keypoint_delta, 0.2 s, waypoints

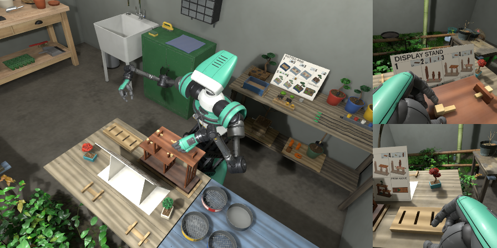R -310 1070 1323, 45 76 -47, -74 2 -67, 15, tips 15 26 124, 15 68 125, 6 44 74, -10 41 66, -21 39 59. L 29 992 871, -48 74 47, 69 0 72, 15, tips 15 -26 124, 15 -67 125, 6 -44 74, -10 -40 66, -21 -39 60. Base. Camera 2112, 6 69 72, 100 -9 0

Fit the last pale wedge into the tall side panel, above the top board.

R501499500500501503494501497t500500500i500500500m500500500r500500500l500500499 L500500500503500503496500497t500500500i499500500m500500500r500500499l500500500 B500500500
